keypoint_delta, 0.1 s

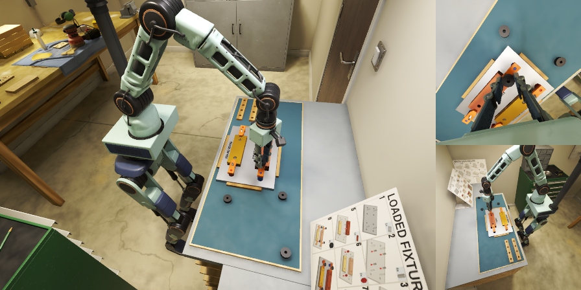R 113 677 563, 0 100 0, -75 0 -67, 30. Base. Camera 786, -6 72 69, 100 8 0

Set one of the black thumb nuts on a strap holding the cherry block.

R500502500494500495506500505 B500500500
